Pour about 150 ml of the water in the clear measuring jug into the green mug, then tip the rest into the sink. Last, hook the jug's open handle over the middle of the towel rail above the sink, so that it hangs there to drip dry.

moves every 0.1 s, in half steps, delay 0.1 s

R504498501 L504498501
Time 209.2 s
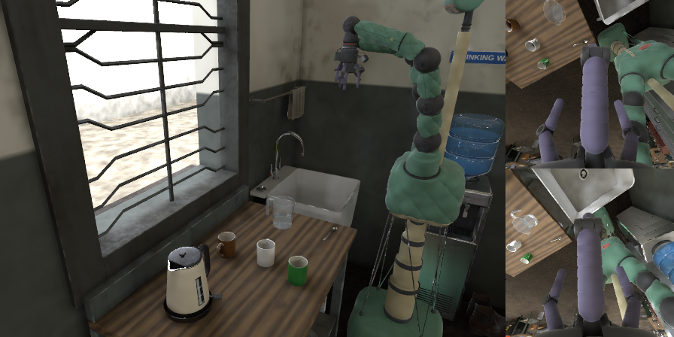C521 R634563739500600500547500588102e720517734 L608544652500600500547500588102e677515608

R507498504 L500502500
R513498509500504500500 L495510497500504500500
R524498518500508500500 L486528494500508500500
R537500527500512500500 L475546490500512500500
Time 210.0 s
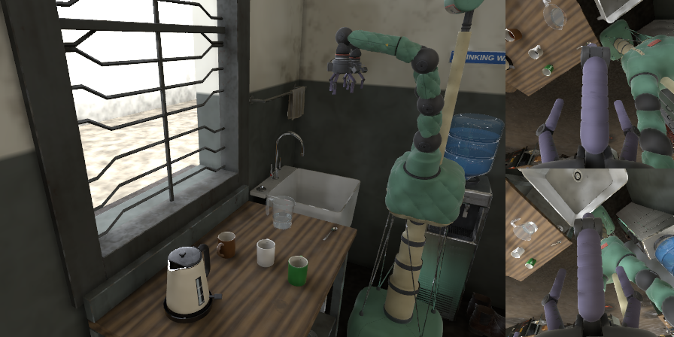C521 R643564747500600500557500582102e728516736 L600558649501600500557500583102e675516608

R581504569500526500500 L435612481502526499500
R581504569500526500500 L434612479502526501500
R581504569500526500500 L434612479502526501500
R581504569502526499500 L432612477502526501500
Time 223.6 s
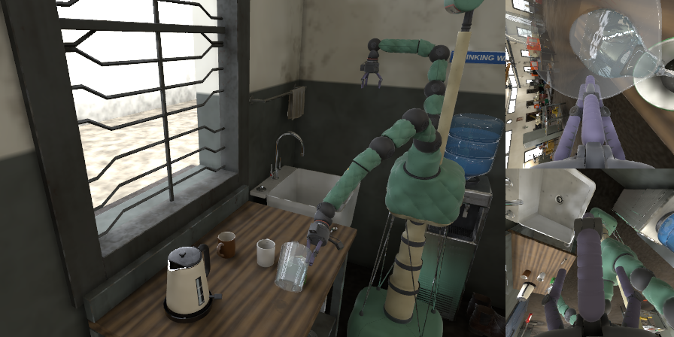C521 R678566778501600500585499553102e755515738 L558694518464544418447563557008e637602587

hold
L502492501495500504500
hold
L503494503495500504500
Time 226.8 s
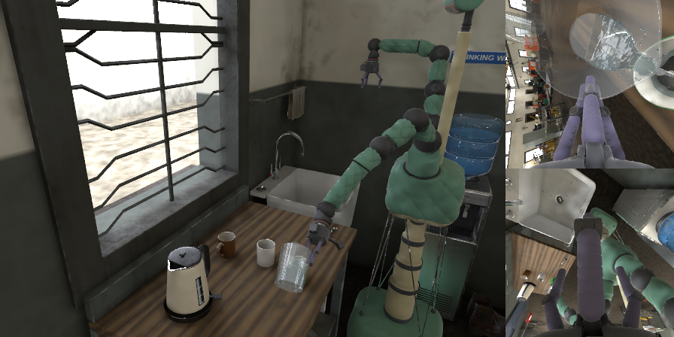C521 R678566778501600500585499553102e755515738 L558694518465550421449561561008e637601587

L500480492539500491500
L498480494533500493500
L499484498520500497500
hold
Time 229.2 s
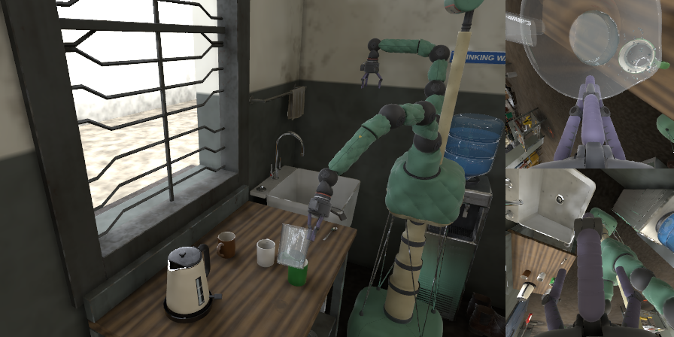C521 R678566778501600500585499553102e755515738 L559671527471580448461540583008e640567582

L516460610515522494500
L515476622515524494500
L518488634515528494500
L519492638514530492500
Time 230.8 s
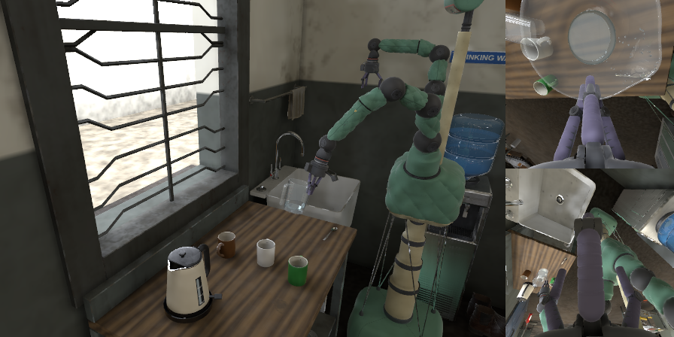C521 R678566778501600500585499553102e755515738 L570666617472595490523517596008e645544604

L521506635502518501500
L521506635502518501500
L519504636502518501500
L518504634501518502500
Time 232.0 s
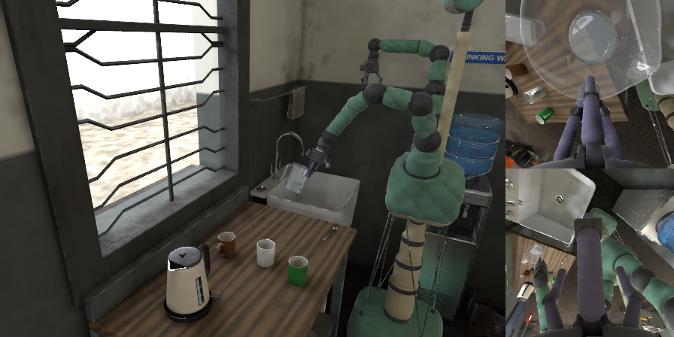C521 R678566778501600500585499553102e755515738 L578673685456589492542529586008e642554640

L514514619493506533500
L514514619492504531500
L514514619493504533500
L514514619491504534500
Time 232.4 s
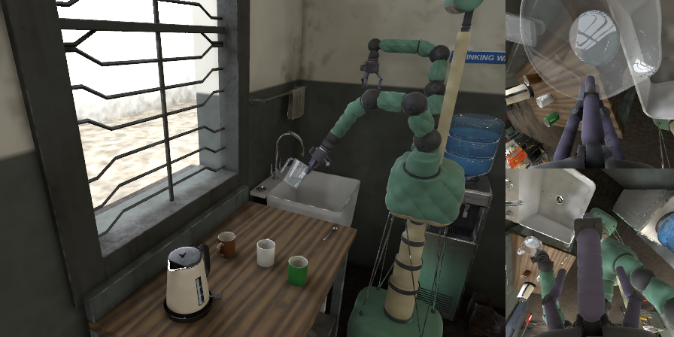C521 R678566779501600500585499553102e755515738 L581676706440579488538541583008e645564657

L516514610491506534500
L515510600492504531500
L514508579492504531500
L511506561492504531500
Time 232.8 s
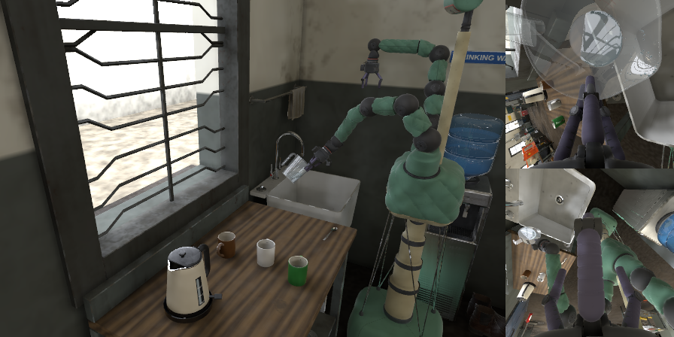C521 R678567779501600500585499553102e755515738 L583680725426566485531553579008e649576674

L511504539492502531500
L510500522492502531500
L511498509492502531500
L511500503492502531500
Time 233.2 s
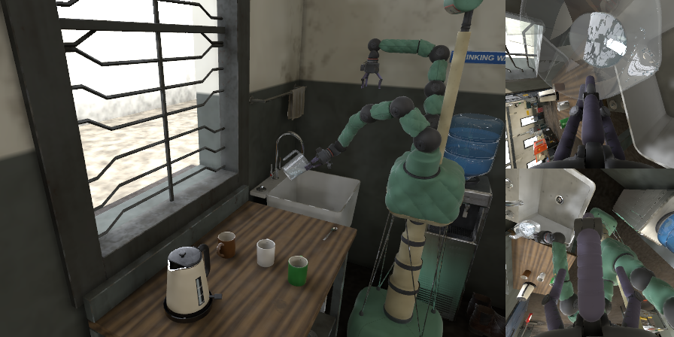C521 R678567779501600500585499553102e755515738 L585681733416551482521562576008e654586684

L511500501494500531500
L513500501492500531500
L513500501492500531500
L512502499492500531500
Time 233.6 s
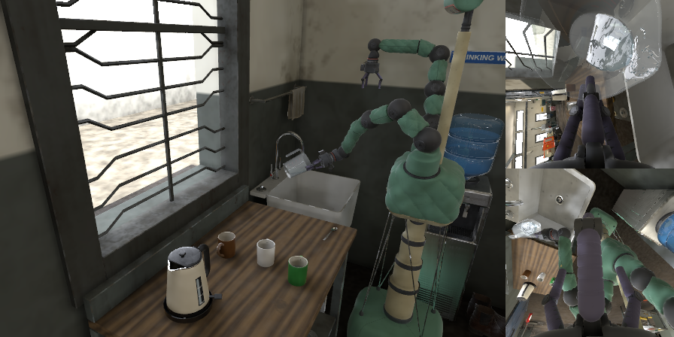C521 R678567779501600500585499553102e755515738 L586682734408534481510568572008e657595687

L512502499492500531500
L512502499492500531500
L515502500492502531500
L515502502491502529500
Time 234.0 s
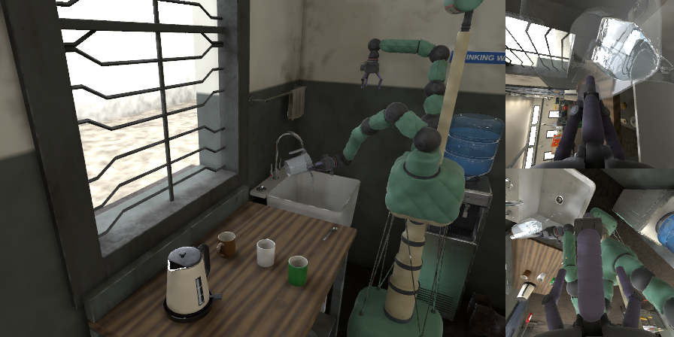C521 R678567779501600500585499553102e755515738 L588683734403516479497573568008e659605691

L515500500491500529500
L515500500493500529500
L513498501495500526500
L512498499495502520500
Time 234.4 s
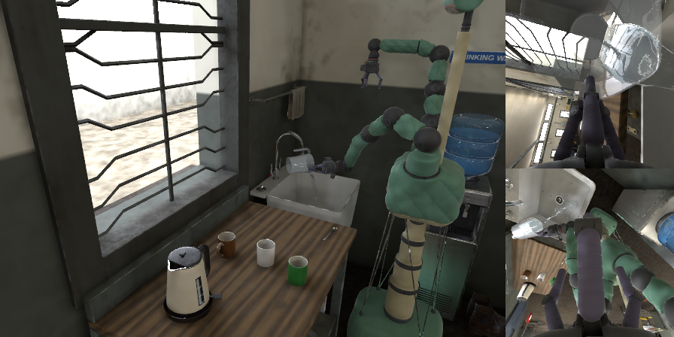C521 R678567779501600500585499553102e755515738 L591683735402498479485575565007e662616693

L508496500496500516500
L506496498497500511500
hold
hold
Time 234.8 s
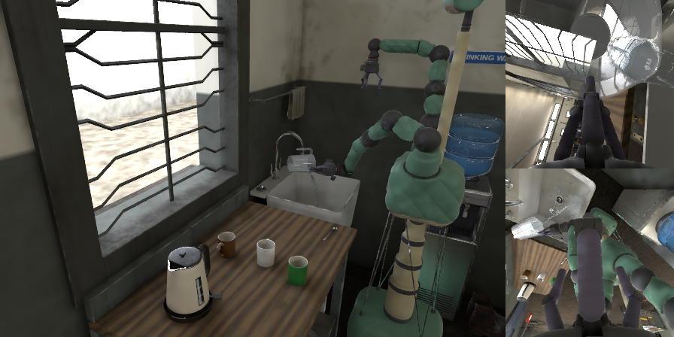C521 R678567779501600500585499553102e755515738 L592684735403489479478575563007e663622693

hold
L501494496502500499500
hold
hold
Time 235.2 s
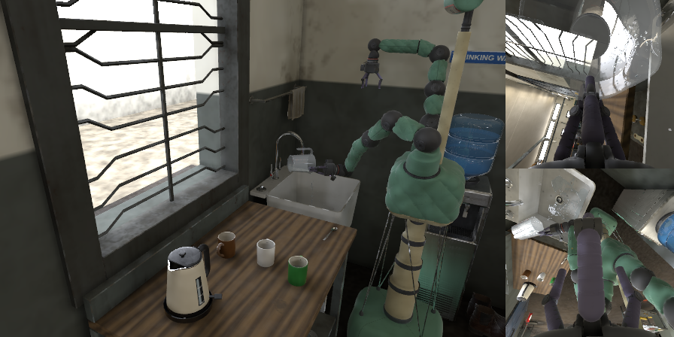C521 R678567779501600500585499553102e755515738 L592684735403489479478575563007e663622693

hold
hold
L501496498
hold
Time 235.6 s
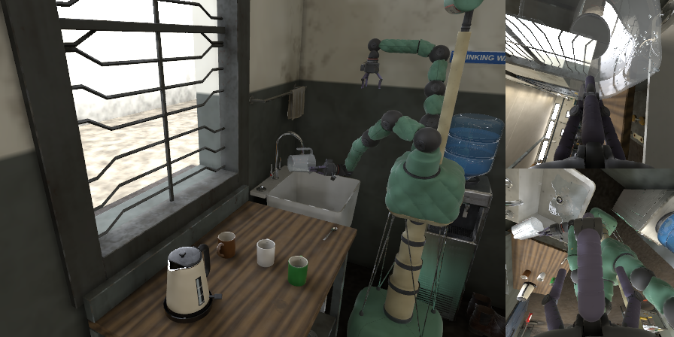C521 R678567779501600500585499553102e755515738 L592683735403489479478575563007e663622693

L504492499502502499500
L506484500501504498500
L513468503503506495500
L522450504504510491500
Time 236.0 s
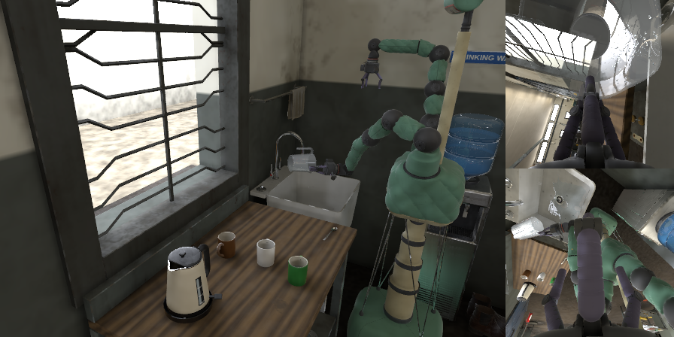C521 R678567779501600500585499553102e755515738 L592682736402490481480575564007e663621693

L530428510504514484500e500390500
L537410513505520480500e497352497
L544396517506522476500e502330493
L550386517505526474500e513324478
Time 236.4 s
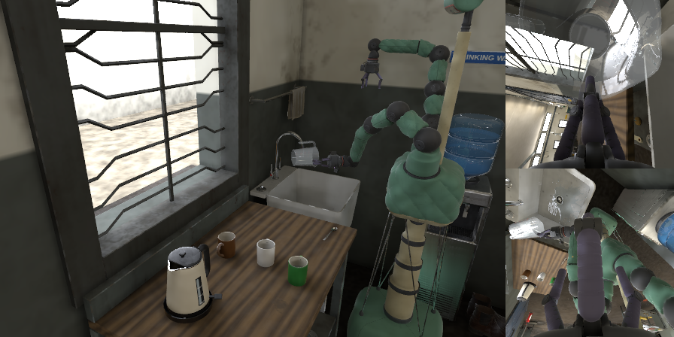C521 R678567779501600500585500553102e755515738 L598671738400501490494575566007e663603692

L553380519505526472500
L551376521503526472500
L546376525502526470500
L536376532500528471500
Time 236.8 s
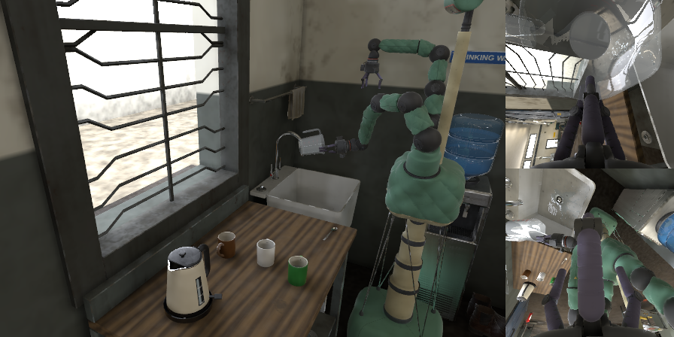C521 R678567779501600500585500553102e755515738 L606651742402518506517572567007e666573687

L525374539500528471500
L512374544498528471500
L504374551496528470500
L498376554496528470500
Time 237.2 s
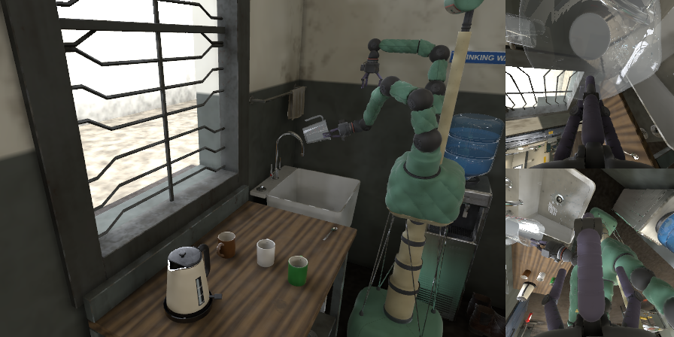C521 R678567779501600500585500553102e755515738 L610631749409535522541568561007e671550674

L495374555494530471500
L495374555494530472500
L493374556493528473500
L491378557493528473500
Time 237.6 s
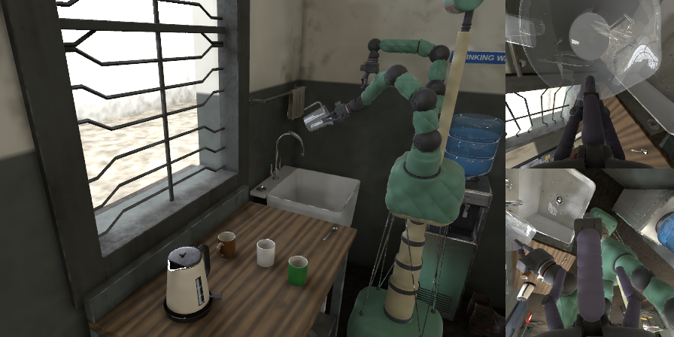C521 R678567779501600500585499553102e755515738 L609610759422552534562561549007e671536663

L484382556493526475500
L476390554492522479500
L464402549493518483500
L451416547494512487500
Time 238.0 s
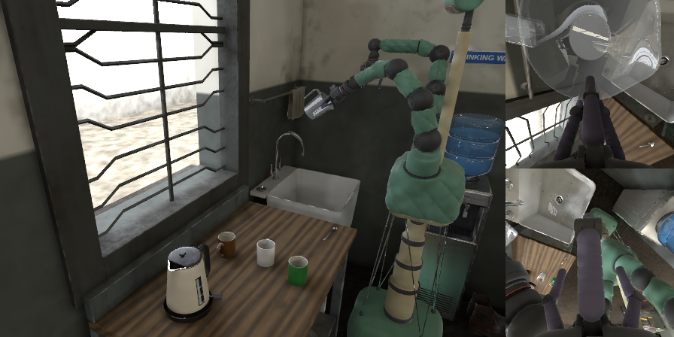C521 R678567779501600500585499553102e755515738 L606591769436565541577553536007e669529661

L445430542497508490500
L446444536
L454456527499502498500
L463470516
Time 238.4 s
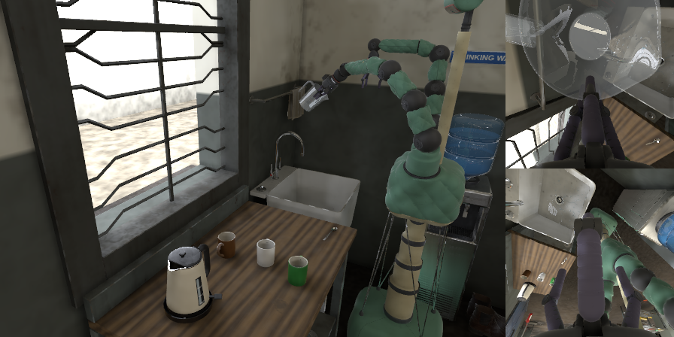C521 R678567779501600500585499553102e755515738 L597579777442570542581549531007e665531668

L477478508
hold
L498492499
L501494496502500499500
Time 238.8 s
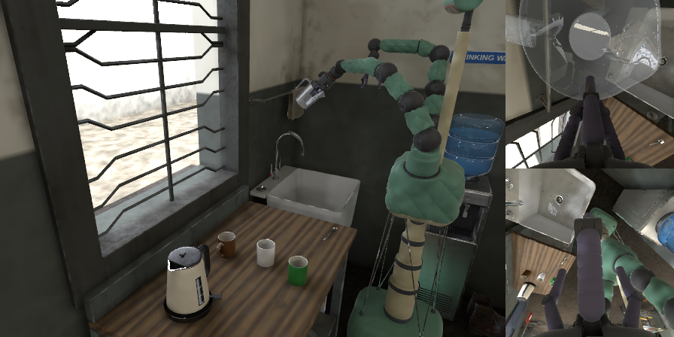C521 R678567779501600500585499553102e755515738 L593577779442570542582549530007e663534672

hold
hold
hold
hold
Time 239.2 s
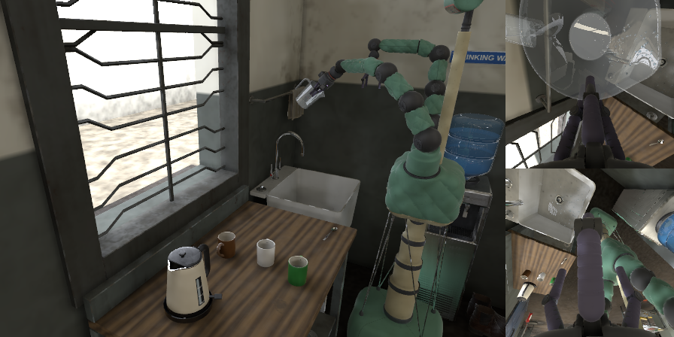C521 R678567779501600500585499553102e755515738 L593577779443570542582549530007e663534672

hold
L500496494
L500496492
hold
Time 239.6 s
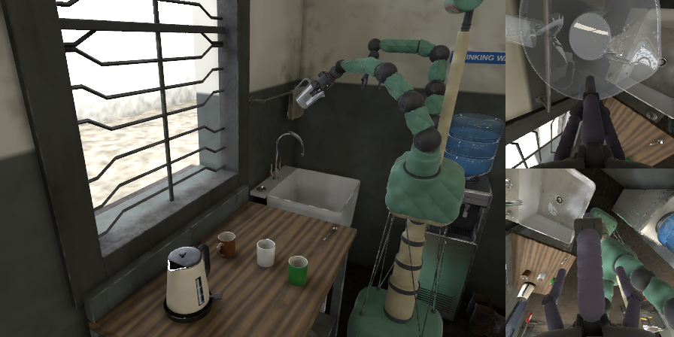C521 R678567779501600500585500553102e755515738 L593577779443570542582549530007e663534672

hold
hold
hold
hold
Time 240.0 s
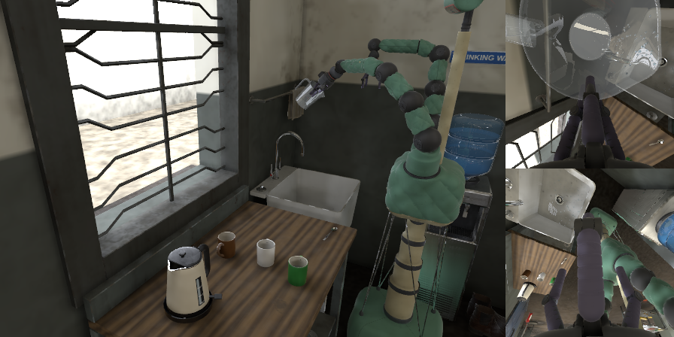C521 R678567779501600500585499553102e755515738 L592577778443570542582549530007e662534672

hold
hold
hold
hold
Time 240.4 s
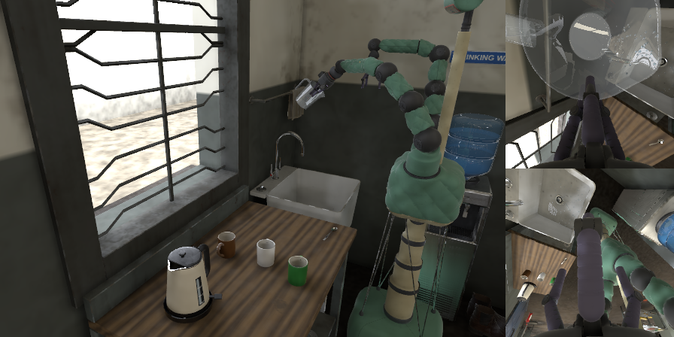C521 R678567779501600500585499553102e755515738 L592577779443570542582549530007e662534672

hold
hold
hold
hold
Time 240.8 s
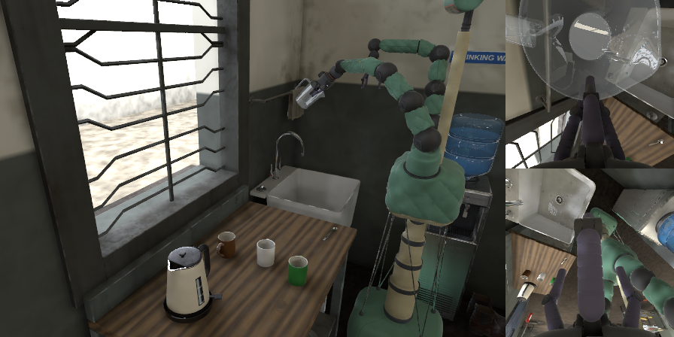C521 R678567779501600500585499553102e755515738 L592577779443570542582549530007e662534672

hold
hold
hold
hold
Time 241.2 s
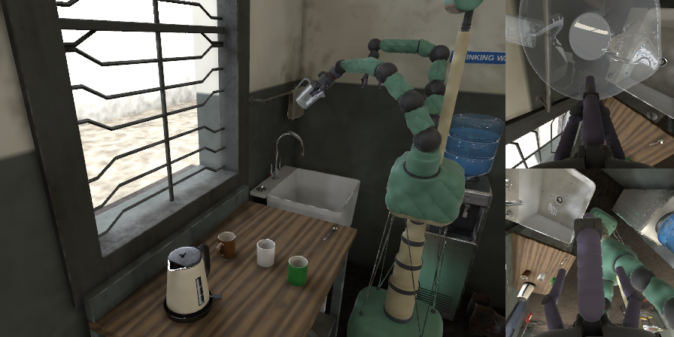C521 R678567779501600500585499553102e755515738 L592577779443570542582549530007e662534672

hold
hold
hold
hold
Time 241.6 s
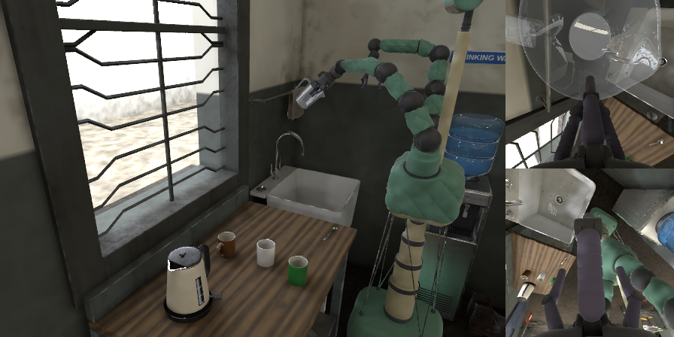C521 R678567779501600500585499553102e755515738 L592577779443570542582549530007e662534672

hold
hold
hold
hold
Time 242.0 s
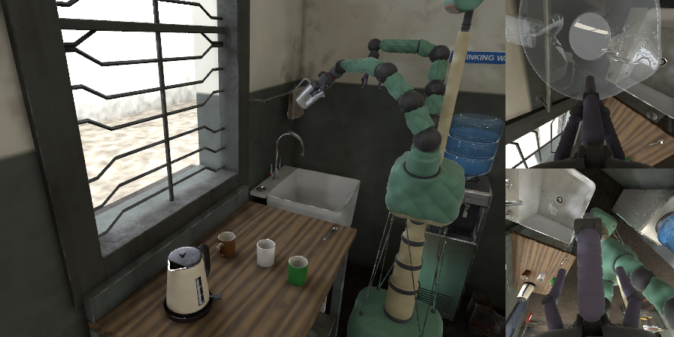C521 R678567779501600500585499553102e755515738 L592577779443570542582549530007e662534672

hold
hold
hold
hold
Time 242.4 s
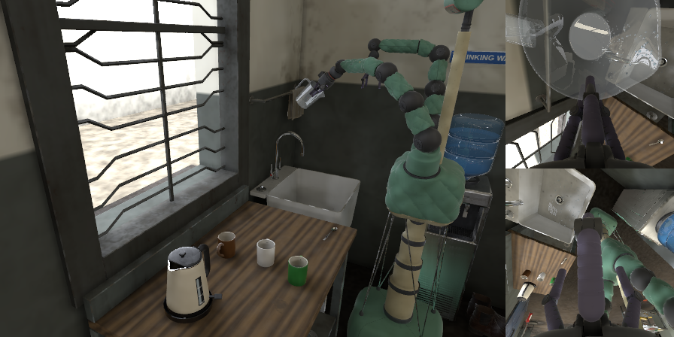C521 R678567779501600500585499553102e755515738 L592577779443570542582549530007e662534672

hold
hold
hold
hold
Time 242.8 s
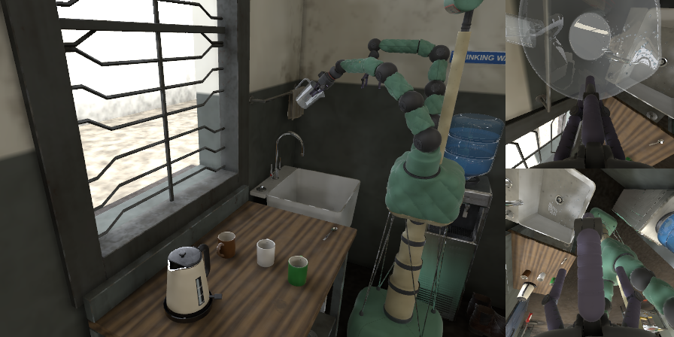C521 R678567779501600500585499553102e755515738 L592577779443570542582549530007e662534672

hold
hold
hold
hold
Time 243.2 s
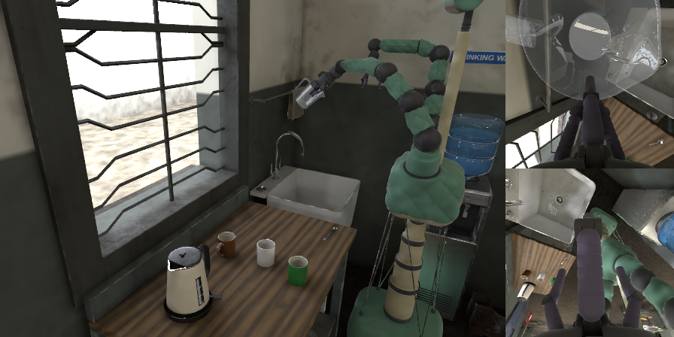C521 R678567779501600500585499553102e755515738 L592577779443570542582549530007e662534672

hold
hold
hold
hold
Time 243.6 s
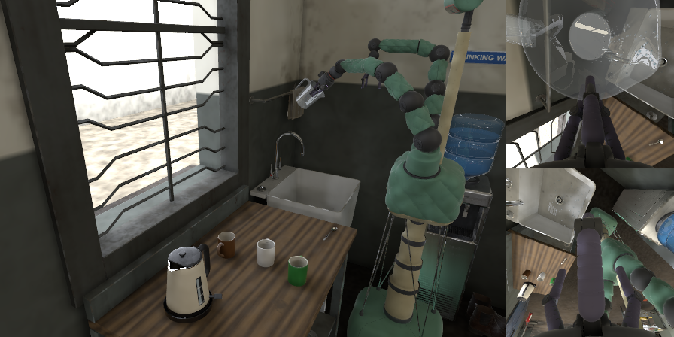C521 R678567779501600500585499553102e755515738 L592577779443570542582549530007e662534672

hold
hold
hold
hold
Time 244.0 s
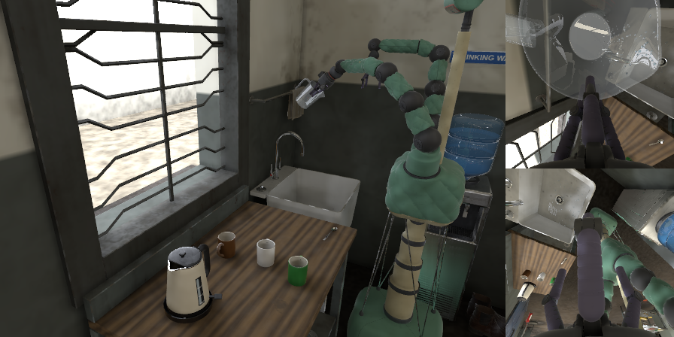C521 R678567779501600500585499553102e755515738 L592577779443570542582549530007e662534672

hold
hold
hold
hold
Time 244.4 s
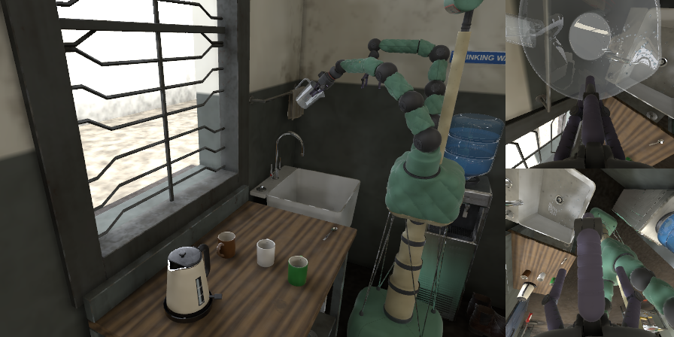C521 R678567779501600500585499553102e755515738 L592577779443570542582549530007e662534672

hold
hold
hold
hold
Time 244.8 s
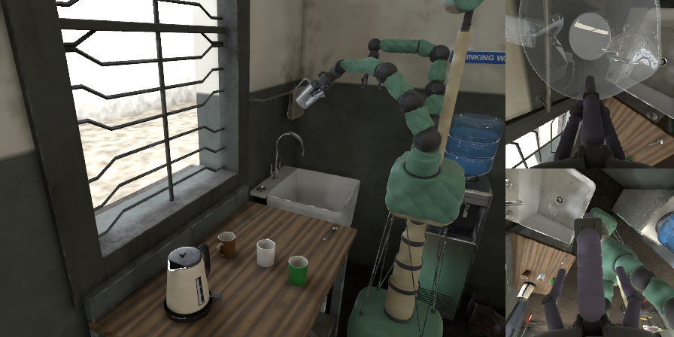C521 R678567779501600500585499553102e755515738 L592577779443570542582549530007e662534672

hold
hold
hold
hold
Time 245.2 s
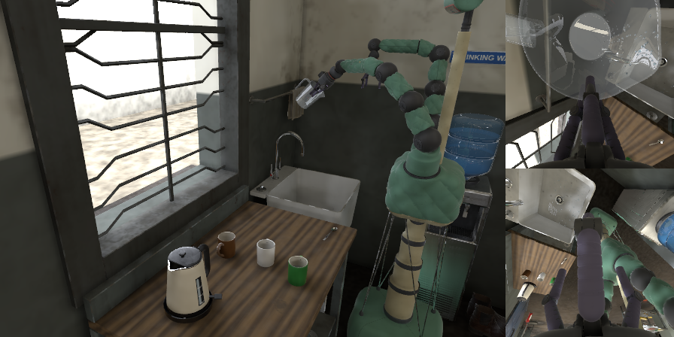C521 R678567779501600500585499553102e755515738 L592577779443570542582549530007e662534672

hold
hold
hold
hold
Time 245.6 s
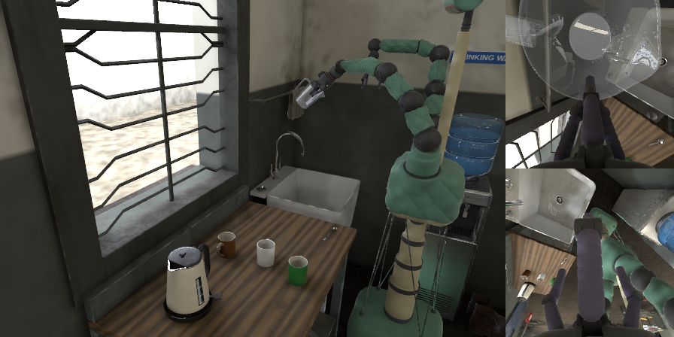C521 R678567779501600500585499553102e755515738 L592577779443570542582549530007e662534672

hold
hold
hold
hold
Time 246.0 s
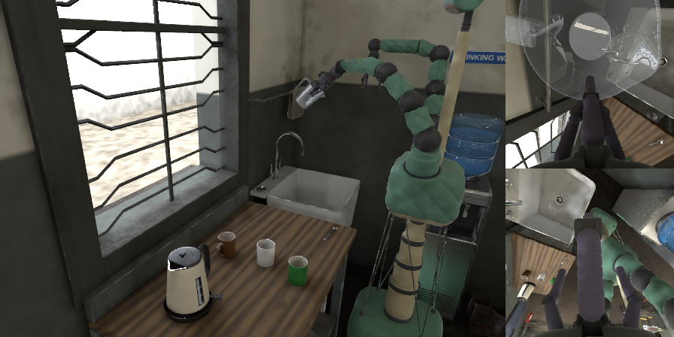C521 R678567779501600500585499553102e755515738 L592577779443570542582549530007e662534672

L494496500
L483496507
L463496516502502499500
L451498526504502499500
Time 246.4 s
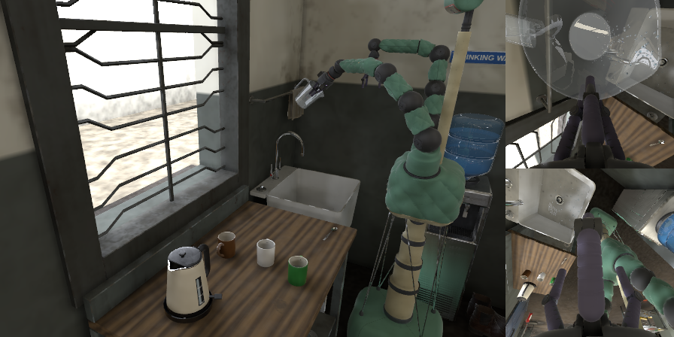C521 R678566779501600500585500553102e755515738 L591576779443570542582549530007e662535673

L442500530504500501500
L444506530505500503500
L451518524506500507500
L458530520507500509500
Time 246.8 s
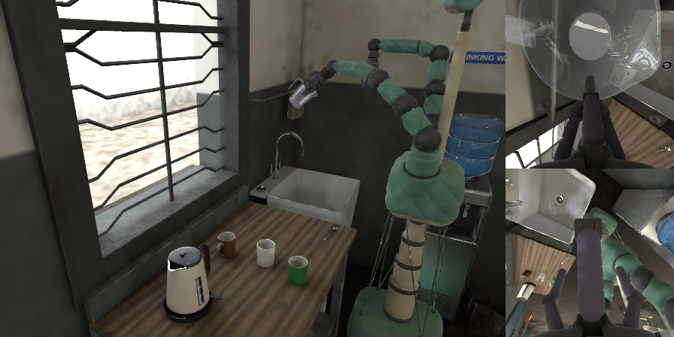C521 R678567779501600500585499553102e755515738 L581578785443570543582548531007e657543681

L463542516507500511500
L464552518507500511500
L458558520508500512500
L454558523508500512500
